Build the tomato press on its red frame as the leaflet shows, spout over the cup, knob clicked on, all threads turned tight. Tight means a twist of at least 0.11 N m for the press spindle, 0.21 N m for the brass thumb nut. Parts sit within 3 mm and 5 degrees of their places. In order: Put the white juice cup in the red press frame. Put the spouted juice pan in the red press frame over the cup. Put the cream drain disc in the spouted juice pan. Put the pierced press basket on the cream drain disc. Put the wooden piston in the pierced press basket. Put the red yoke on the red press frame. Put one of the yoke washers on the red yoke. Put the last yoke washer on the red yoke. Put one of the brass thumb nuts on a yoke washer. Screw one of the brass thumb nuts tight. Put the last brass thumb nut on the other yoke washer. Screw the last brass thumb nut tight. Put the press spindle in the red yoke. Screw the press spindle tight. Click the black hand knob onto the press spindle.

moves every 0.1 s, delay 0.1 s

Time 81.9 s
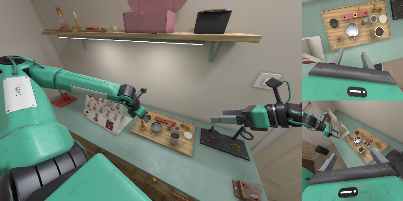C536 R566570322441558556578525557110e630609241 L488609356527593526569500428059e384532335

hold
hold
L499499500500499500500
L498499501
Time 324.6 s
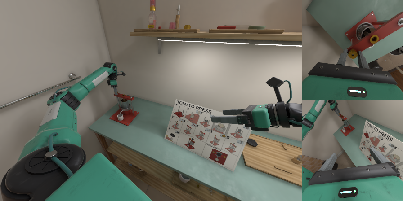C536 R566569322441558556578525557110e631609240 L426614433500600499552500414034e394574347

L500498498500443500500
L501498499500443500500
L501499499500443500500
L500499499500442501500e503499502
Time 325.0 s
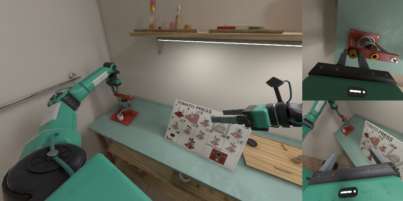C536 R566569322441558556578524557110e631609240 L426614434500600499598500481034e394575347

L500498498500442501500
L500497498501443500500
L500498498501443500500
L500499499500443500500
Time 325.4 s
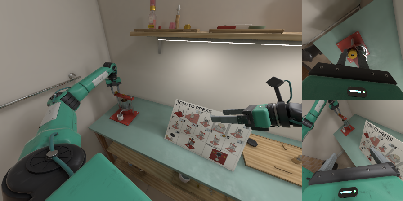C536 R566569322441558556578525557110e631609240 L426613434500600500580500560034e394574347

L501499499500443500500
L501499498500443500500
L500498498500442500500
L499498498500442500500
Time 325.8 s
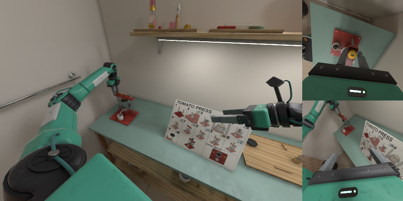C536 R566569322441558556578525557110e631609240 L426614434500600500509500600034e394576347

L500498498500455500500
L500499498500478500500
L500499499500494500500
hold
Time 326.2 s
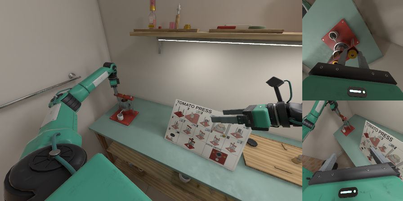C536 R566569322441558556578524557110e631609240 L426614434500600500468500595034e394576347

L501498498
hold
L500498498500500500481
hold
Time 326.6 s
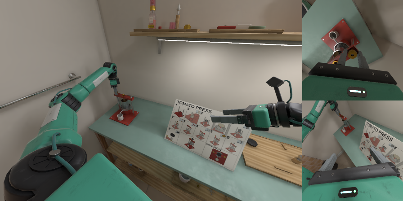C536 R566569322441558556578524557110e631609240 L426614433500600499468500595027e394576347

hold
hold
L500499499500513500500
L500499499500535500500
L500499499500551500500
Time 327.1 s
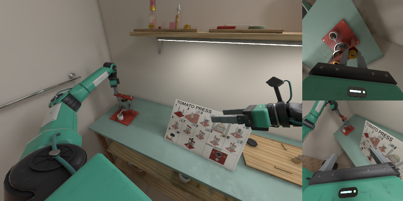C536 R566569322441558556578524557110e631609241 L426614434500600499481501598026e394576347

L500499499500556500500
L500499499500557500500
L500499499500558500500
L500499498500558500500
